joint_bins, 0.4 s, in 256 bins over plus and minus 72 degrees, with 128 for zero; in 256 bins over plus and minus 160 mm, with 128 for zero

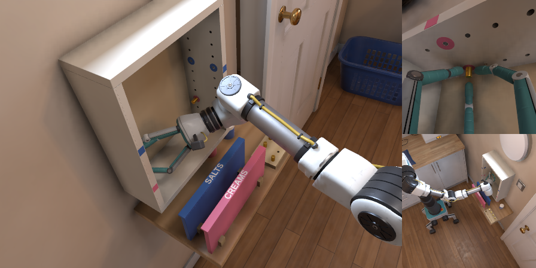R joints 38 11 5 63 72 -71 -21, 793 -136 195, 53 79 -30, 74 -26 62, 25, tips 0 -18 200, 16 9 199, -17 10 200. Torso joints 434. Base. Camera 326 82 759, 49 -49 -72, -77 -62 -10

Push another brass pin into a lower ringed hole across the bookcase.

116 134 130 150 126 122 134 38 128 129 127 128 129 128 129 127 128 128 128 128 128
